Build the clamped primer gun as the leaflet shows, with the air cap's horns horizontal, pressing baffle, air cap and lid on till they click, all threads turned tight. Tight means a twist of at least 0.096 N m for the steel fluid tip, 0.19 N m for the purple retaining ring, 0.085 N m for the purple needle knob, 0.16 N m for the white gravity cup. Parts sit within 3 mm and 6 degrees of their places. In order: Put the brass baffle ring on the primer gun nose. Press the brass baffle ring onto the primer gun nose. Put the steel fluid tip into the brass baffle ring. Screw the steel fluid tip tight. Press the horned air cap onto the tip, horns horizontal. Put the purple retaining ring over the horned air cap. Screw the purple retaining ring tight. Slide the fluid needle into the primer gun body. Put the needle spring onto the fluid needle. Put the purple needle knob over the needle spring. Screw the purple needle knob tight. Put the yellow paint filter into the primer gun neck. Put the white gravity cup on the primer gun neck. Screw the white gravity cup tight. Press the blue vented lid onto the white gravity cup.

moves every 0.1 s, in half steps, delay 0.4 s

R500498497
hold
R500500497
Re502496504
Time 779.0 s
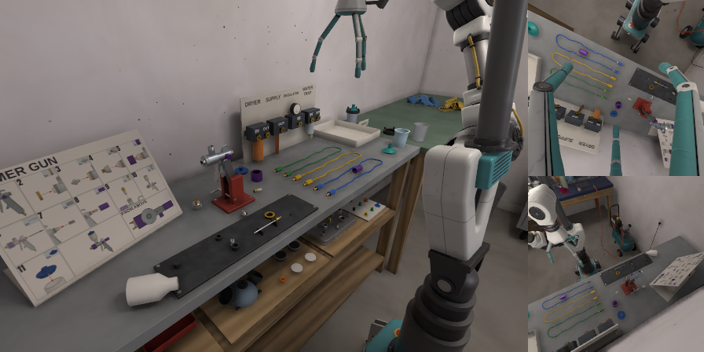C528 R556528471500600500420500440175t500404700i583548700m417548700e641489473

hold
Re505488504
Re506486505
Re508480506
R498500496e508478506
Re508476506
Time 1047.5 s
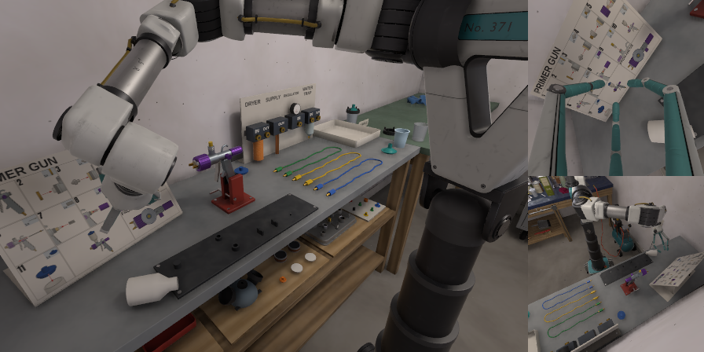C528 R414586377447563556556576468051t500468699i528516700m472516700e465491410

hold
R508504489488506499500
R514510478476512495500
R519520464460522490500
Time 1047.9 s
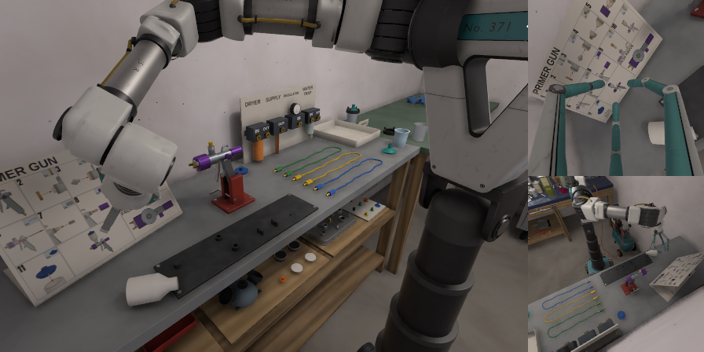C528 R414586378447563556556576468051t500468699i528516700m472516700e465491411

R524526455450528487500
R528534446440536483500
R530538440437542480500
R530540437435546476500
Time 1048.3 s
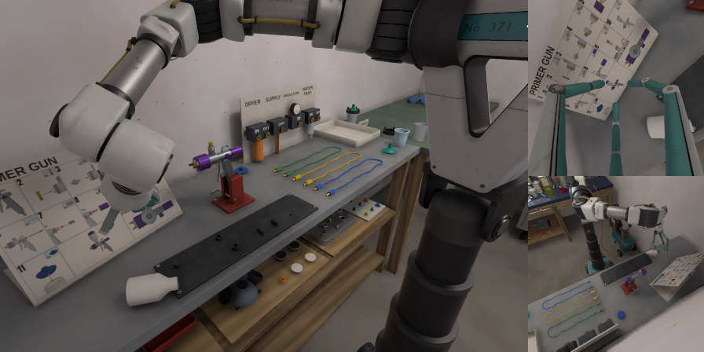C528 R415588375451570552556571457051t500468699i528516700m472516700e465492413

R531542438438548473500
R529542442443546472500
R527540448449544471500e509544532
R523536452455540473500
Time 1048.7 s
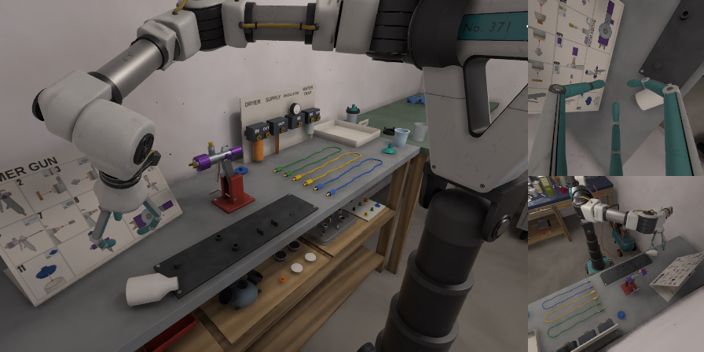C528 R421596365469589535549546426051t500468699i528516700m472516700e466497419

R521532458464536475500
R516536469473526482500
R512538481484516488500
R507530490
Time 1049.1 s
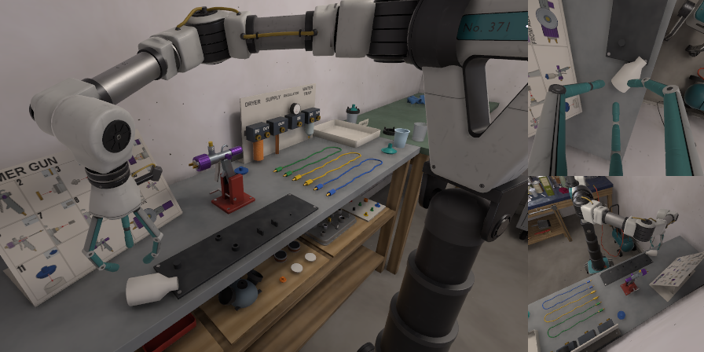C528 R426603355490599512533515407051t500468699i528516700m472516700e467504424

hold
hold
hold
hold
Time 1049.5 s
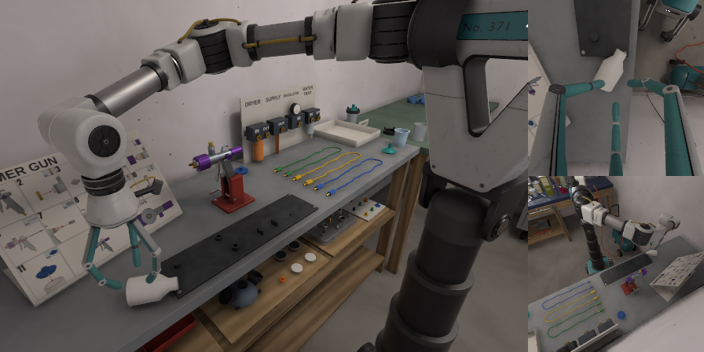C528 R429609350500600501522501402051t500468699i528516700m472516700e468510425

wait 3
R503498500
hold
hold
Rt500490501i494497500m506497500
hold
Rt500490501
Rt500490501i494497500m506497500
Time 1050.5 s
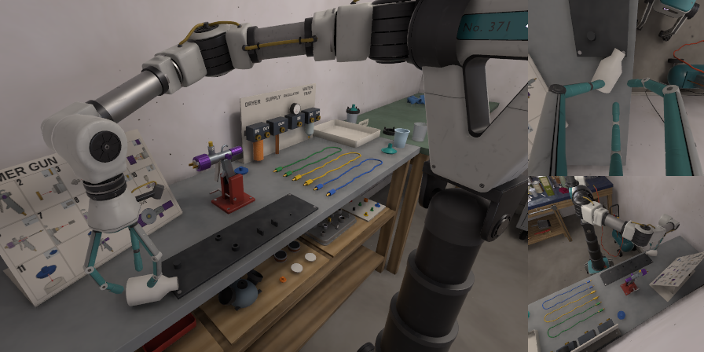C528 R429611350500600501522501402051t500468699i528516700m472516700e468510425

Rt500490501i495497500m505497500
Rt500490500
Rt500489500
Rt500489500
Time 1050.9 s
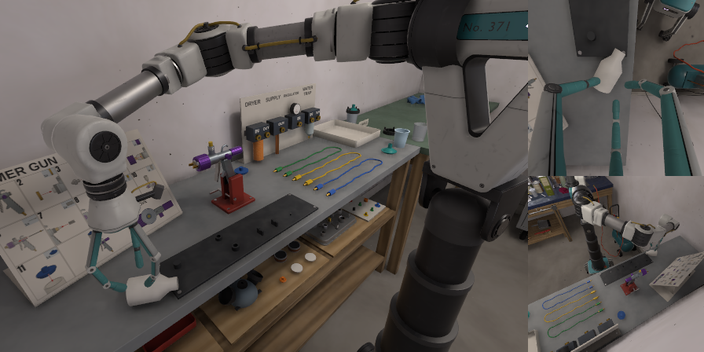C528 R429611350500600501522501402049t500456701i521512700m479512700e468510425

Rt500490500
Rt500492499
Rt500494499
Rt500495499
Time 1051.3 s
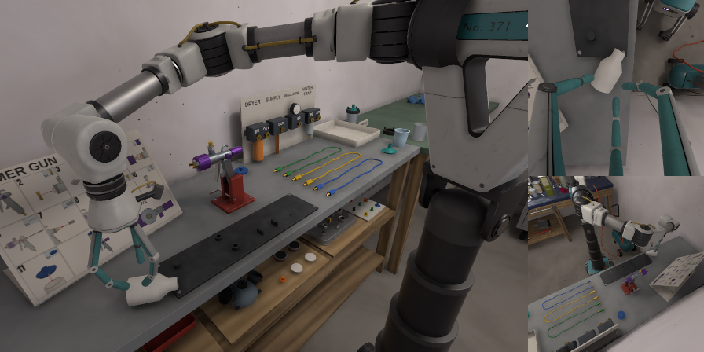C528 R429611350500600501522501402053t500441701i517510700m483510700e468510425

Rt500497499
hold
R503502500
R503508500
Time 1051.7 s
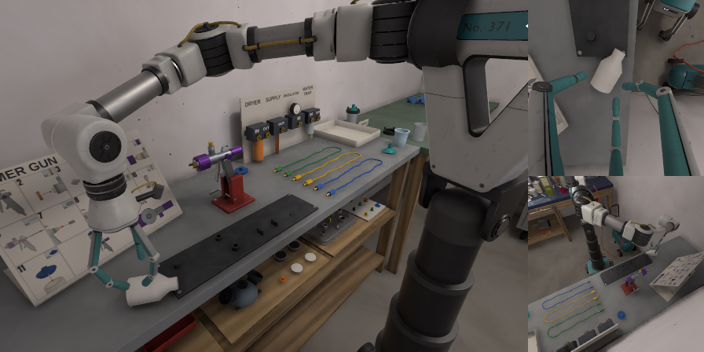C528 R429611350500600501522501402059t500432700i517510700m483510700e468510425

R503518500
R503526500
R503532500
R503538500
R503538500
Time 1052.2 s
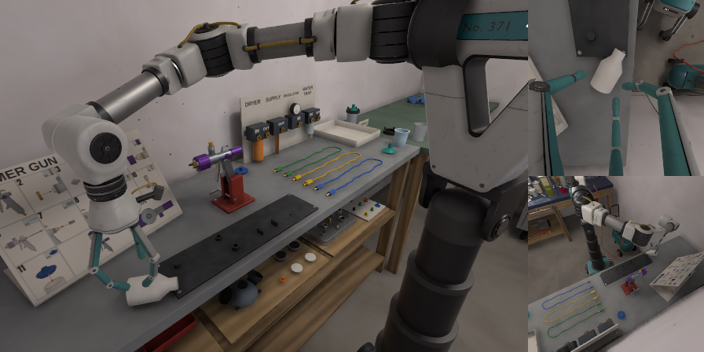C528 R429612350500600501522501402060t500431700i517510700m483510700e468511425

R503536500497500500500
R503532500
R503528500
R503522500
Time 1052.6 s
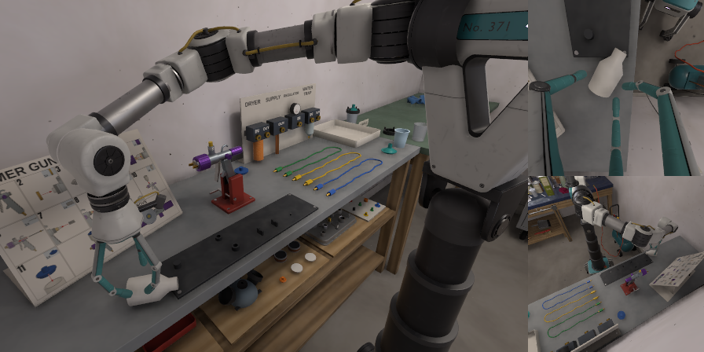C528 R429618350500600501522501402060t500431700i517510700m483510700e468514423

R504518498
R504514498
hold
hold
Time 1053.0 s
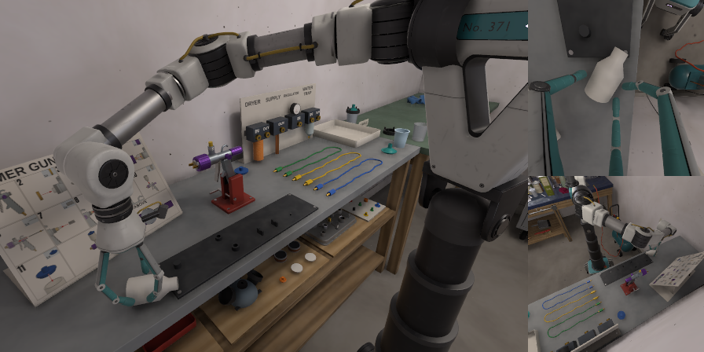C528 R429623350500600499522499402060t500431700i517510700m483510700e468516423

hold
hold
Rt500512501
hold
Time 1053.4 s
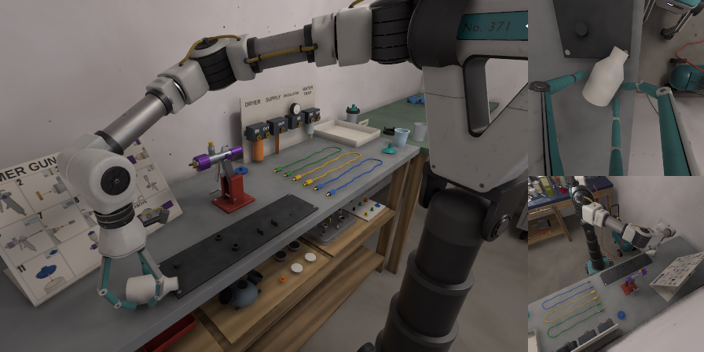C528 R429625350500600500522499402060t500431700i517510700m483510700e468517422

Rt500512501
Rt500509500
Rt500510500
Rt500510500
Ri500497499m500497499
Ri500494499m500495499
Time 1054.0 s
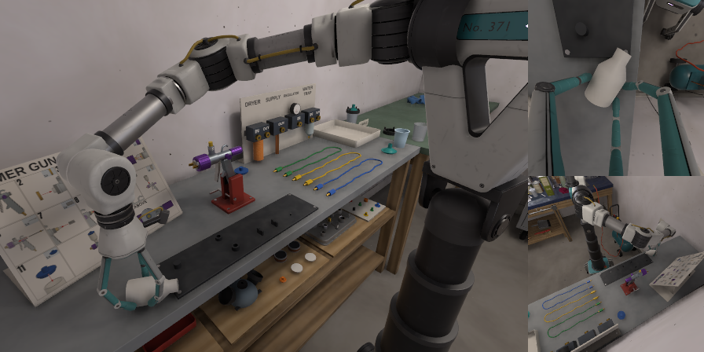C528 R429625350500600499522499402052t500443701i517511700m483510700e468517422

Ri500491498m500492498
Ri499490498m500491498
Ri498490498m501490499
hold
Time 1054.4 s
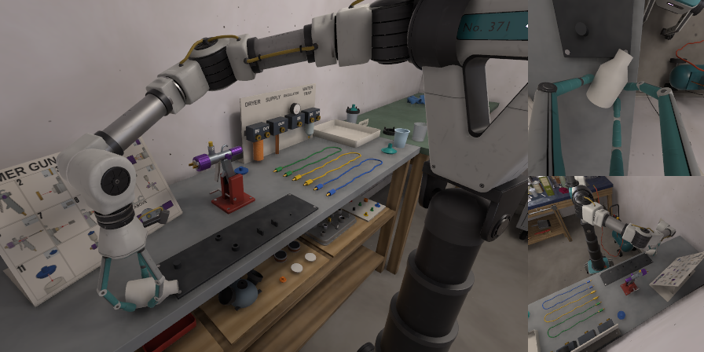C528 R429625350500600499522499402051t500447701i517513700m483512700e468517422

hold
R503472502
R507446508498498503500
R514418531489492512500
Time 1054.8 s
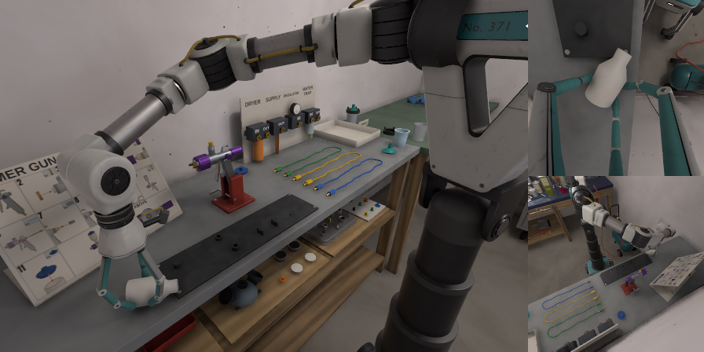C528 R429625350500600499522499402051t500444701i517509699m483509699e468517422

R527404560478486519500
R537396588467478528500
R545392604459474531500
R548390612455472536500
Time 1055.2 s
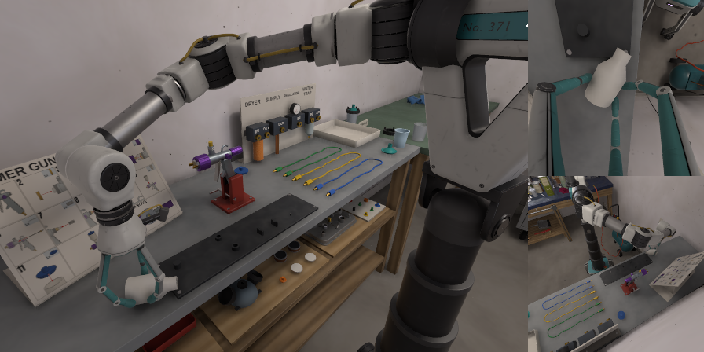C528 R429621350499600499522499403051t500443701i517509699m483508699e469514427

R549388615455472539500
R550390616459472541500
R550390613459474544500
R550394610459474544500e716472623
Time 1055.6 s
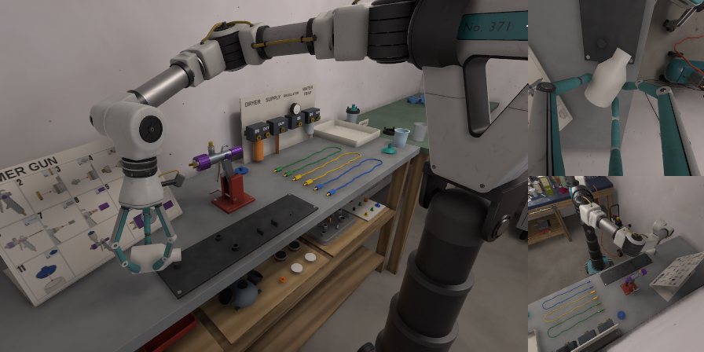C528 R433605363486597480535486407051t500443701i517509699m483508699e485508458

R545396609461476545500
R542404614462480547500
R541414619464482548500
R544430628464484551500e730614521
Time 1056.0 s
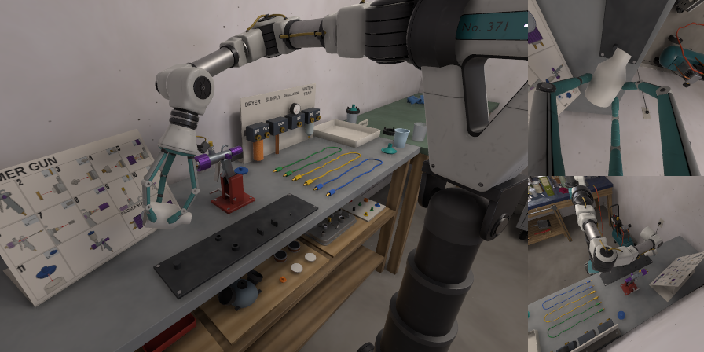C528 R439587380470584454553475419051t500443701i517509699m483508699e516502484

R550442633465484554500e721668489
R554448634462486557500e703700457
R560454633461486558500
R556458628464488558500
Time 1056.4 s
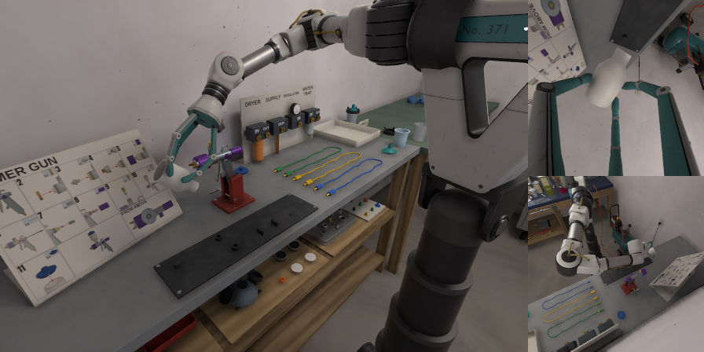C528 R445571397459564435568474431051t500443701i517508699m483508699e551504494

R551462621466490555500e579608442
R544466611473494550500e546556465
R537470600476496542500e524516485
R527480578482498534500e508502496
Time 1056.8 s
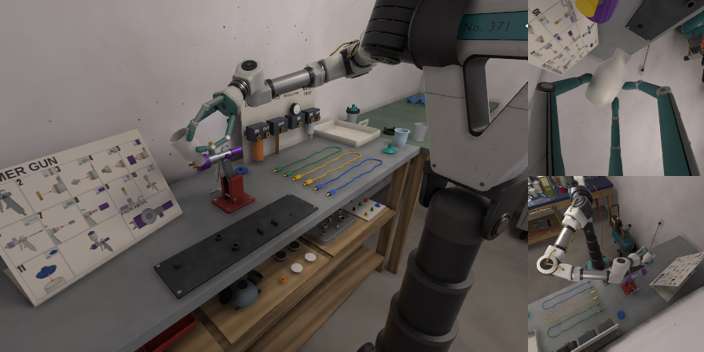C528 R452560419449535422579483441051t500443701i517508699m483508699e581533487

R517496550488498523500e497500500
R510506527e492498504
R505508514497500508500e490492507
R502506504
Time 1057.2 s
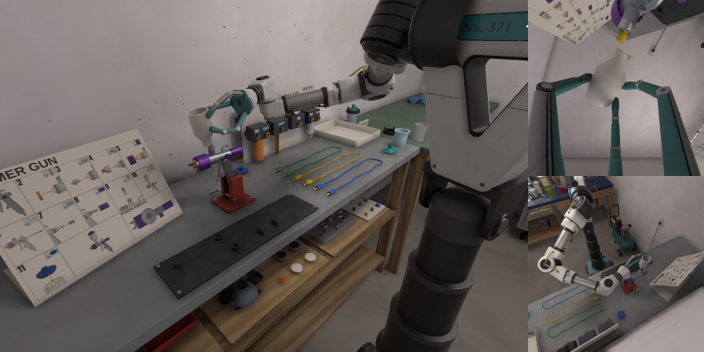C528 R459553437446508416584496446051t500443701i517508699m483508699e588540483

R502502501499500502500
hold
hold
hold
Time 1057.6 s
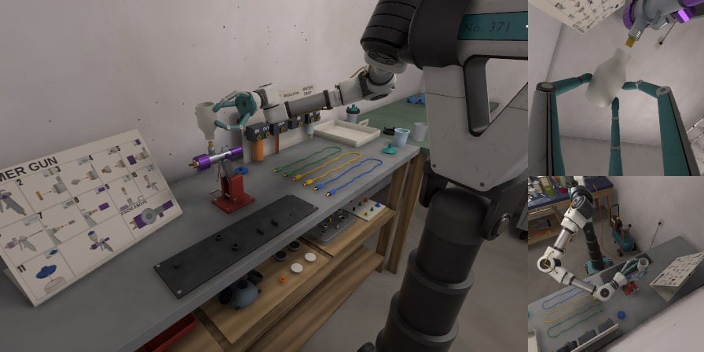C528 R461554442446500416584500446051t500443701i517508699m483508699e588539483

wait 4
R496498495
hold
hold
R499500494
hold
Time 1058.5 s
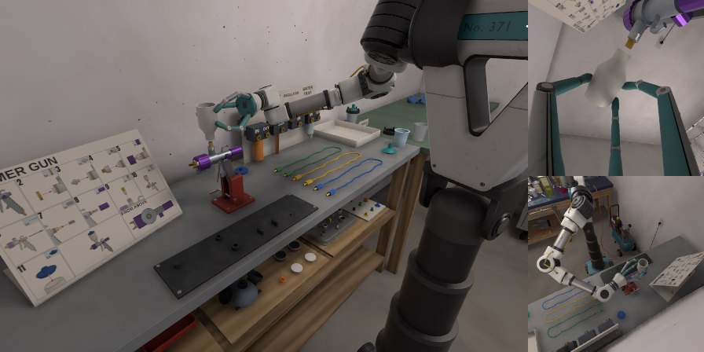C528 R461554442446500416584500446051t500443701i517508699m483508699e587538483

hold
hold
hold
R501500496
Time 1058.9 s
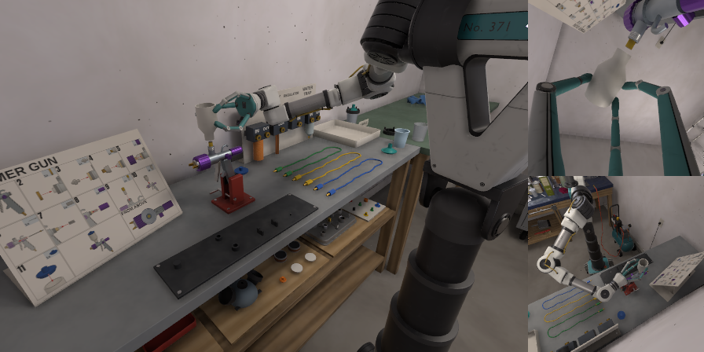C528 R461554442446500416584500446051t500443701i517508699m483508699e587539483

R502502497
R504504495499500502500
R502508497
R502510497
R501512498
R500512497
R500512497
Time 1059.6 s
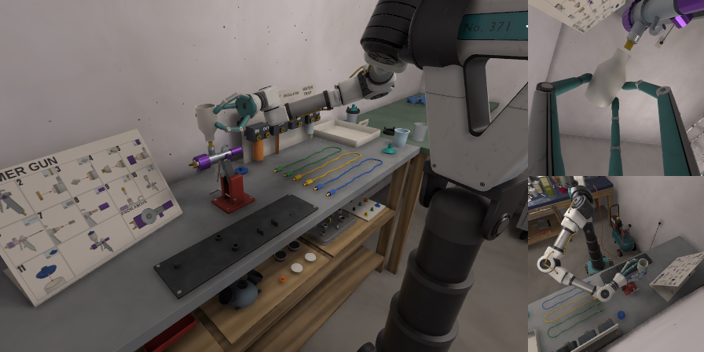C528 R461555442446499416584500446051t500443701i517508699m483508699e587539483

R501512496
R501512496
R500512497
R500512497
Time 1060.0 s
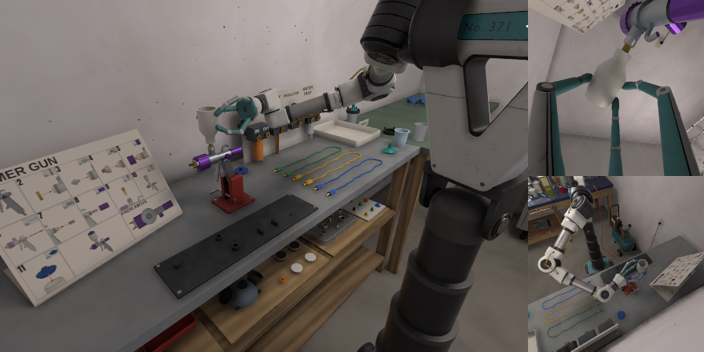C528 R461557442446499416584500446051t500443701i517508699m483508699e587540482

R500510497
R500510497
hold
hold
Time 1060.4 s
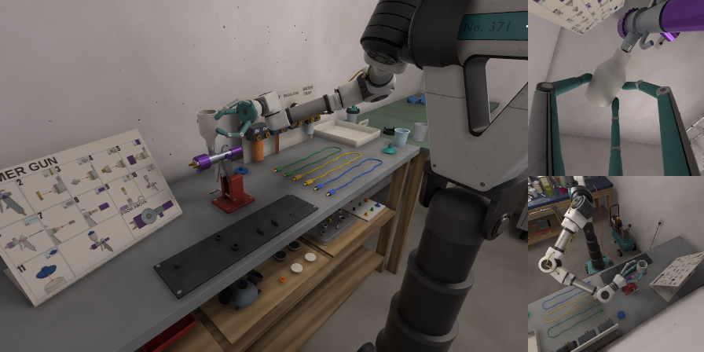C528 R461559442446498416584500446051t500443701i517508699m483508699e587541482

hold
Rt500492500i506504500m494504500
Rt500489499
Rt500488499i507503500m494504500
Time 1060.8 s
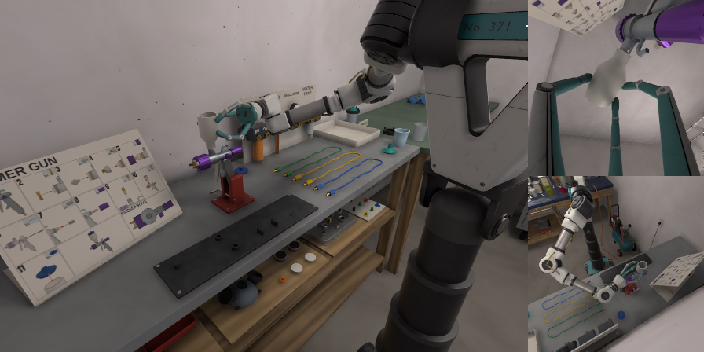C528 R461561442446498416584501446051t500443701i517508699m483508700e587542482

Ri507504500m493504500
Rt500498500i508505501m493505500
Ri508506501m493505500
Ri508506501m493505500
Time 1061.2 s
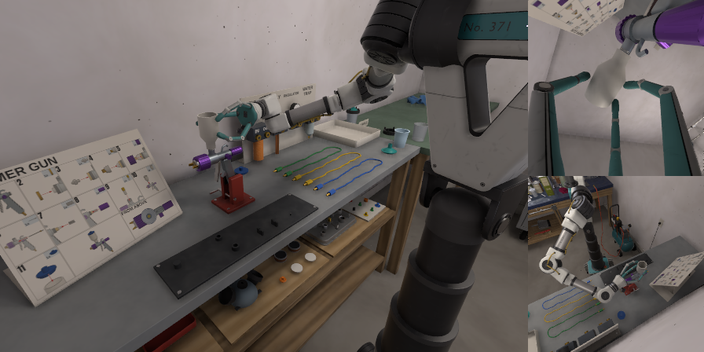C528 R461561442446499416584500446066t500433700i523512699m477512700e587542482

Ri507505500m493505500
hold
hold
hold
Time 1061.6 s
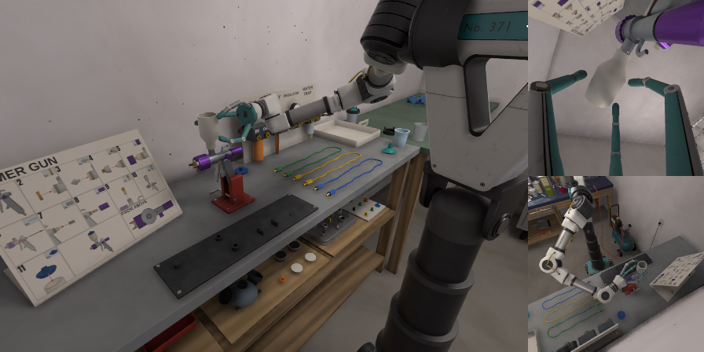C528 R461561442446499416584500446081t500431700i532518700m469517700e587542482

hold
R511498518t500504500i499500500
R523494540501500498500t500509500
R531478556514500495500t500510500
R528454556528498493500t500510500
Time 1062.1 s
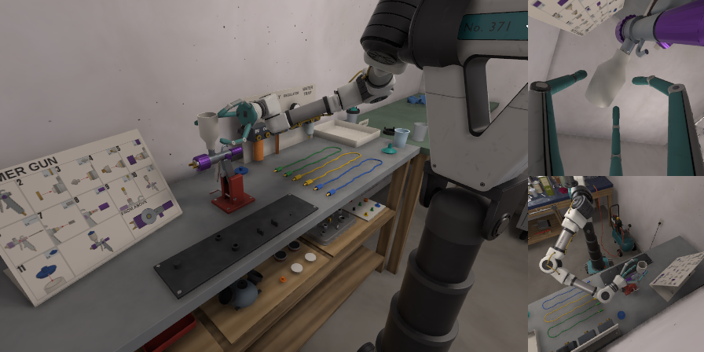C528 R461561442446499416584500446089t500431700i537521700m464521700e587542482

R515422536547496491500t500511500
R500400510561494486500t500511500e499360542
R487386490569492485500t500511500
R480382480573490483500t500501499i497498499m503498499
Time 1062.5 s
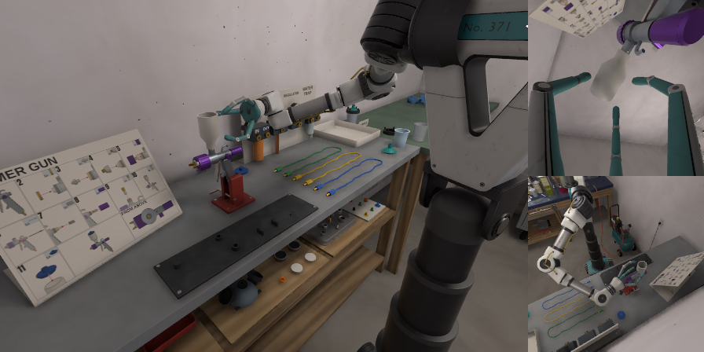C528 R465559450446504416584502446082t500442700i536521700m464521700e589536484

R478382476573488483500t500505499i490494498m510494498
R478384473572486481500t500504500i501500500m499500500
R476390472572484481500t500508500i496497500m504498500
R474406471570482480500t500502500i506503501m494503501e408358499
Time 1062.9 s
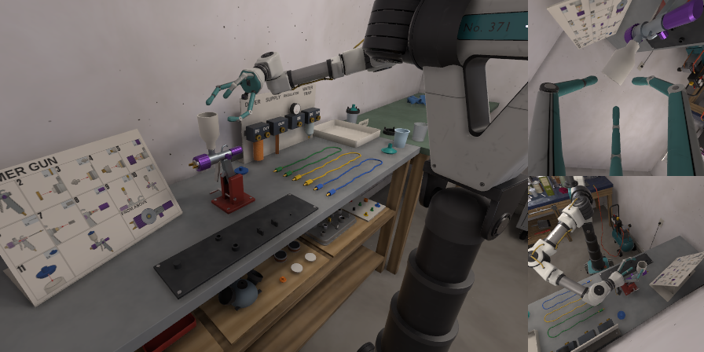C528 R465545452451538421587513453073t500454700i536521700m464521699e589511490

R471444468570478477500
R470488467568478476500
R467532468565476474500
R467564468563476473500
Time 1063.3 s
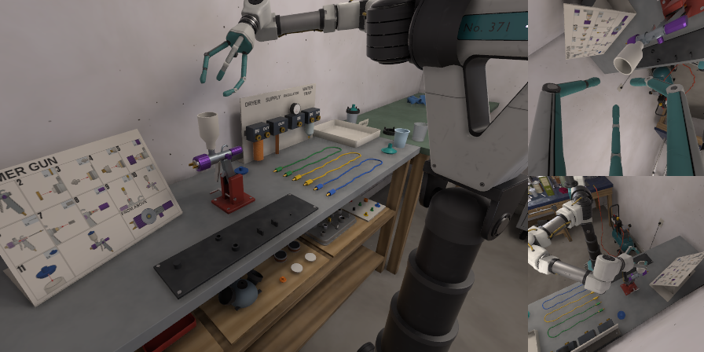C528 R462530450463571440592520467063t500460699i532518699m468518699e579484491

R470578467560474470500
R473582470556476472500
R478578473548480476500
R483574480539484482500
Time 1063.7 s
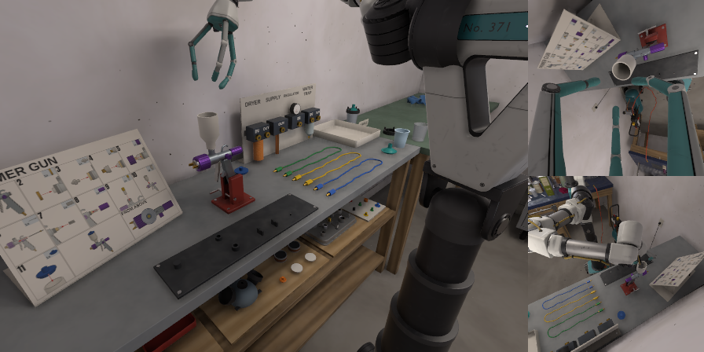C528 R459533447481593468598515487070t500458699i536520699m464520699e560468489

R491568486525490486500
R496558492
R501540496
hold
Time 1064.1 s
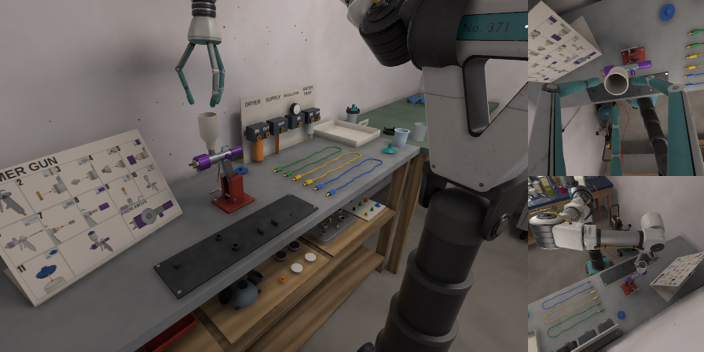C528 R455547444497600494600503501070t500458699i536520699m464520699e539465485

hold
hold
hold
hold
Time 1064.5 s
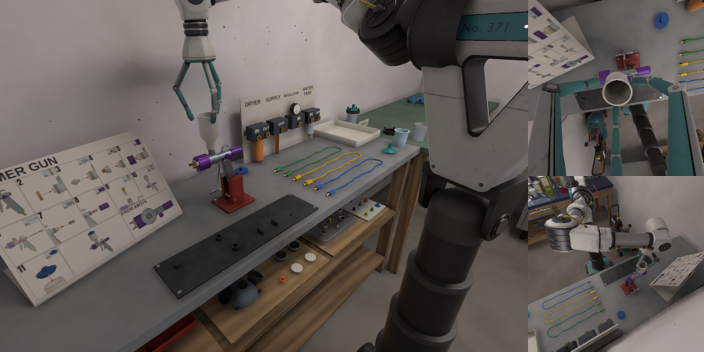C528 R455555444501600500600499504070t500458699i536520699m464520699e533467484

hold
R504496498
R506496499
R507496500
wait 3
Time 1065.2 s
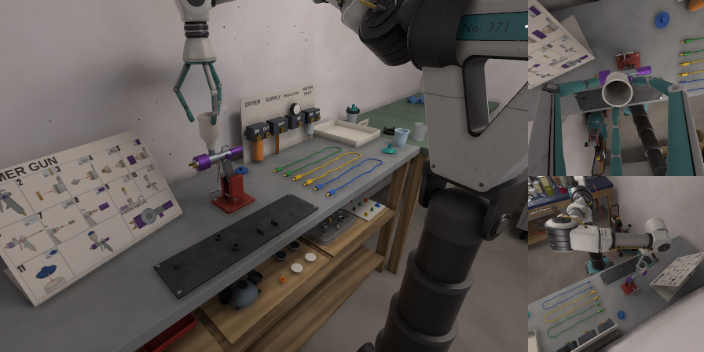C528 R455555444501600500600499504070t500458699i536520699m464520699e533467484

hold
R503496500500506500500t500505500i496498500m504498500
R503496500500516500500t500510500i491495500m509495500
R501498498500536500500t500506500i495497500m505498500e499502502
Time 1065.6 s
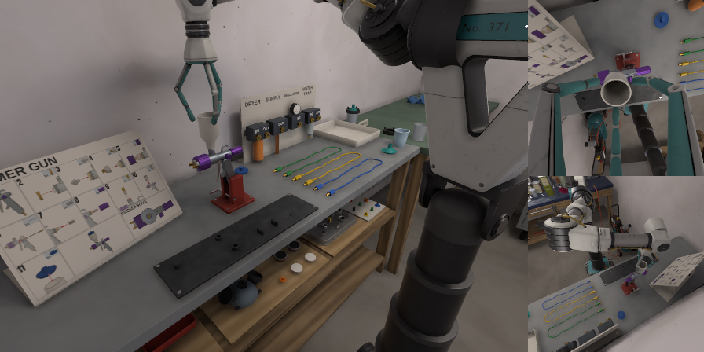C528 R455555444501600500600499504070t500458699i536520699m464520699e534466484

R502498497502558501500t500505499i493496499m507496499
R502498497502586501500t500510498i487493497m512493497
R504498498502608501500t500516496i479489494m520488494
R504496498500622500500i479489494m520488494
R504496498500630500500
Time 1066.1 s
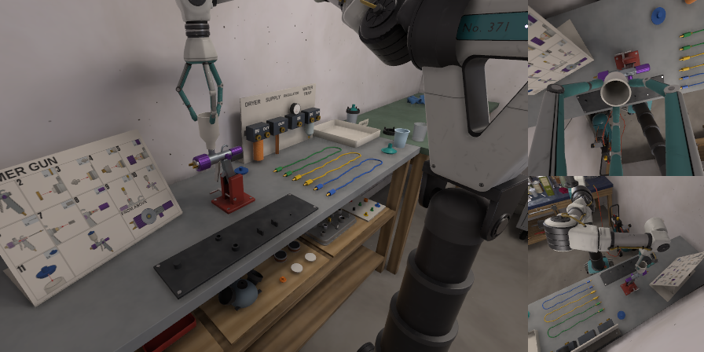C528 R455555444501600500599499488056t500466699i530516700m471518699e534466484

R504496498500632500500
R504496498500632500500
R504496498500632500500
R504496498500634500500e497464478
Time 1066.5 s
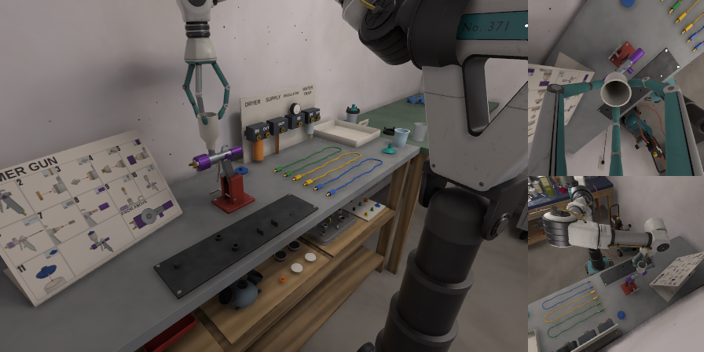C528 R455555444500600500573500432052t500468699i529515699m472516699e534461482

R504496498502634501500
R504496498502634501500
R502496497502632501500
R502496497500626500500
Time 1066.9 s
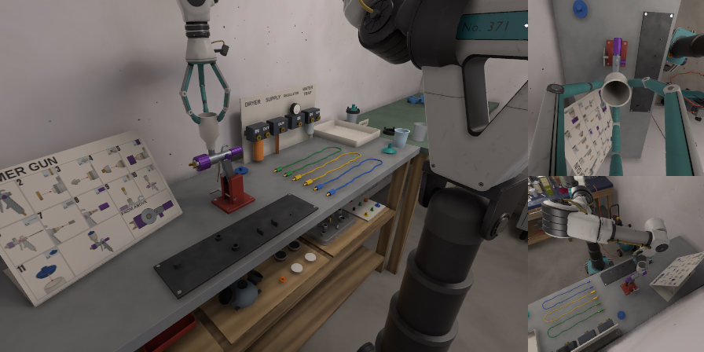C528 R455555444500600500509500400052t500468698i529515699m472516699e533454478

R502496497500592500500
hold
R504496498499522502500
hold
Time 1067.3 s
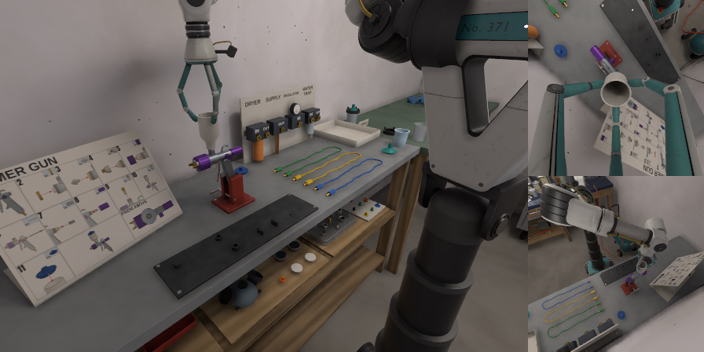C528 R455555444500600500440500420052t500468698i528515699m472516699e533446472

hold
hold
R502496497500492500500t500507499i490495498m510495498
R502496497500480500500t500501500i500500501m500500501
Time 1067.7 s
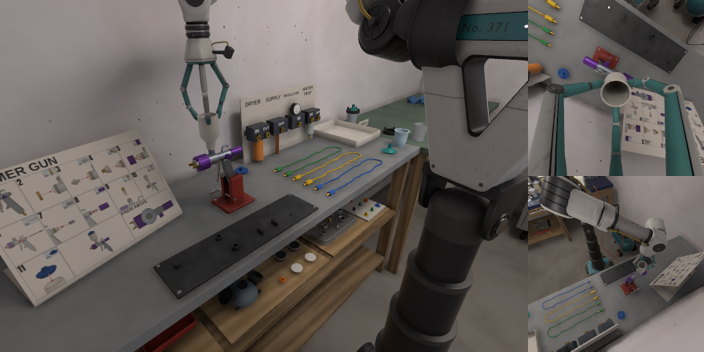C528 R455555444500600500423500436052t500468698i528515699m472516699e533443470

R502496497500458500500t500499500i501500500m499501500
R504496498500436500500t500499500i502500500m499501500e501538528
R503498500500404500500t500498499i502501499m499501499
R503498500502380501500t500498500
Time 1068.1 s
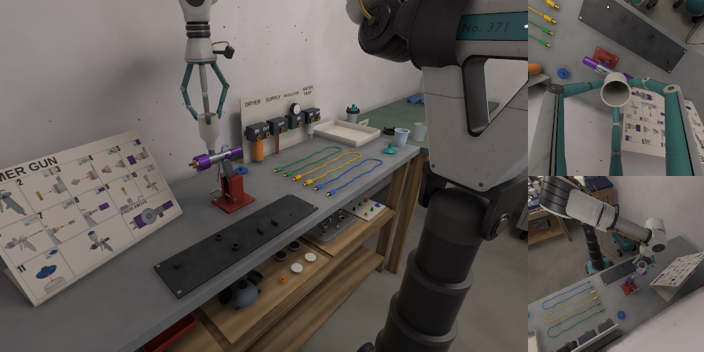C528 R455555444500600500426500433053t500467699i529516699m471516699e533443470

R501498498502364501500m499501500
R501498498502356501500i502501500
R502498497500354500500
R504498498500354500500t500499501i501501501
